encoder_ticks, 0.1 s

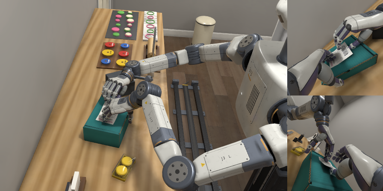R joints 40 48 -51 77 -22 46 79, 608 -171 112, 32 72 -61, 25 56 79, 28, tips 14 22 124, 21 66 126, 4 65 125, -13 65 122, -28 65 109. L joints 59 7 -69 91 25 -81 62, 575 -97 91, 4 -10 -99, -98 20 -6, 79, tips 15 0 124, 21 -94 125, 4 -94 125, -13 -94 122, -28 -95 107. Torso joints 778. Camera 510 754 893, -3 -78 -62, -100 -2 7
2507,2599,1466,2929,1794,2575,2949,28,14,22,124,21,66,126,4,65,125,-13,65,122,-28,65,109,2715,2133,1263,3082,2332,1131,2753,79,15,0,124,21,-94,125,4,-94,125,-13,-94,122,-28,-95,107,778

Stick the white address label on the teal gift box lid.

2510,2599,1465,2927,1793,2575,2952,33,15,18,123,21,66,126,4,66,125,-12,66,121,-28,68,110,2713,2131,1264,3069,2344,1134,2747,79,15,0,124,21,-94,125,4,-94,126,-13,-95,122,-27,-95,107,777
